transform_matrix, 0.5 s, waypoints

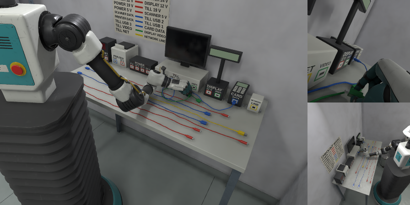R 334 -655 32, 6 -59 -80, -28 -78 55, 0, tips 15 36 124, 16 57 125, 7 45 63, -10 43 56, -22 41 51. Base. Camera -674 -466 695, 81 1 -59, 3 -100 3
matrix: 0.958 -0.280 0.065 0.334 -0.189 -0.785 -0.590 -0.655 0.216 0.553 -0.805 0.032; gripper: 0.000; thumb: 0.015 0.036 0.124; index: 0.016 0.057 0.125; middle: 0.007 0.045 0.063; ring: -0.010 0.043 0.056; little: -0.022 0.041 0.051
base: 0.000 0.000 0.000

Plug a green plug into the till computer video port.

matrix: 0.946 -0.323 0.030 0.332 -0.226 -0.724 -0.652 -0.657 0.233 0.610 -0.758 0.027; gripper: 0.002; thumb: 0.015 0.034 0.124; index: 0.016 0.059 0.125; little: -0.021 0.041 0.051
